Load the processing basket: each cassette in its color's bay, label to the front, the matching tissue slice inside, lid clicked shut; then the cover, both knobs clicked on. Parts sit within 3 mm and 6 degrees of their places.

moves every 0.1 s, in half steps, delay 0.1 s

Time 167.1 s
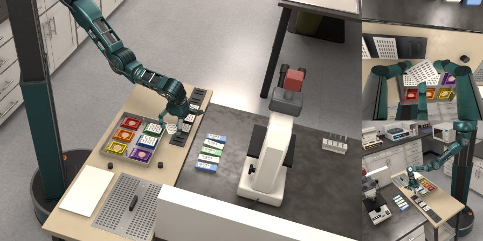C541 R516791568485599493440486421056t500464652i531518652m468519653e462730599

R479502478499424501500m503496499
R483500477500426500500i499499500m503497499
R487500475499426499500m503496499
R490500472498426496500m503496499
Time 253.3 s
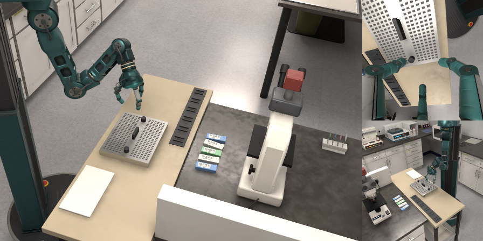C541 R473777594509600501451504587079t500452653i541524653m459524653e412764596

hold
hold
hold
hold
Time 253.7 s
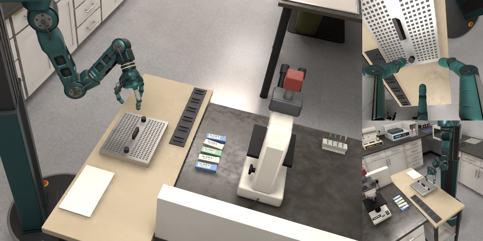C541 R473777594508600501451504587079t500452653i541524653m459524653e412764596

done
